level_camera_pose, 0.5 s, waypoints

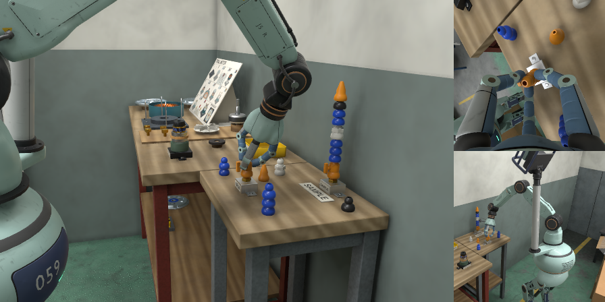R 53 287 897, -31 87 38, 59 49 -64, 19, tips 0 -16 146, 16 9 146, -16 8 146. Base. Camera 1162, 0 28 96, 100 -1 0
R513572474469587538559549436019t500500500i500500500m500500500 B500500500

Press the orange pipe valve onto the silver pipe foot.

R513576474470589536560546435031t500533477i461478464m539478464
